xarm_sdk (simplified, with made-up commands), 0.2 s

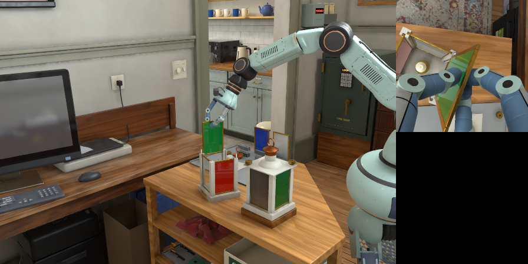R -172 -692 275, 21 -53 -82, -92 -38 1, 0, tips 0 -8 145, 5 5 145, -4 5 145. Base. Camera 1260 -651 693, -95 -6 -30, -6 100 -3
arm.set_servo_cartesian([-172.1, -692.1, 274.8, 179.6, -34.7, -67.2])
arm.set_gripper_position(0)
arm.move_thumb(0.0, -8.1, 145.1)
arm.move_index(5.3, 4.8, 144.6)
arm.move_middle(-3.9, 5.1, 145.2)
base.move(0.0, 0.0, 0.0)

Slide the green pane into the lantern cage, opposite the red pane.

arm.set_servo_cartesian([-172.1, -692.1, 252.8, 179.7, -34.7, -67.1])
arm.set_gripper_position(344)
arm.move_thumb(0.0, 28.9, 112.2)
arm.move_index(-35.0, -19.5, 91.8)
arm.move_middle(35.5, -20.6, 90.6)
base.move(0.0, 0.2, 0.0)
